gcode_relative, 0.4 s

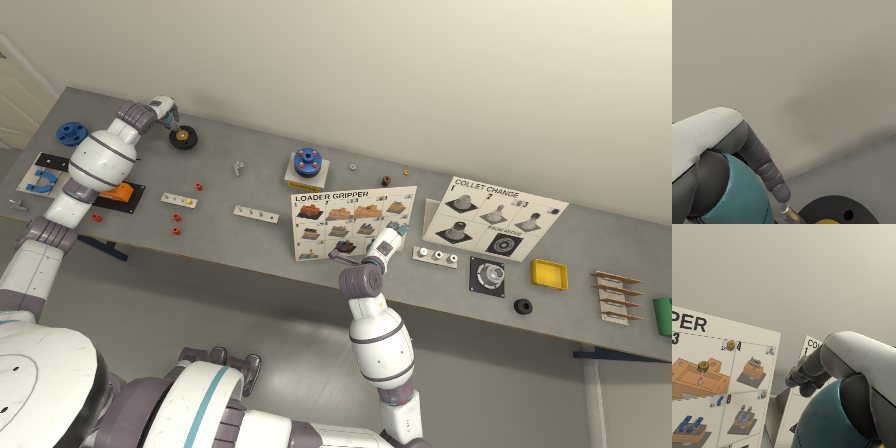R 568 -517 246, 30 -17 -94, 81 -48 35, 119, tips 21 -14 152, 30 130 154, 6 130 155. L 917 343 91, 14 3 -99, -97 -21 -14, 8, tips 22 -38 153, 23 -78 155, 8 -54 93. Base. Camera 231 -329 1169, 37 -3 -93, 20 -97 11

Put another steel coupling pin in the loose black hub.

T2 G91 G1 X0.1 Y-0.2 Z34.0 A0.0 B0.0 C0.0 S8.0
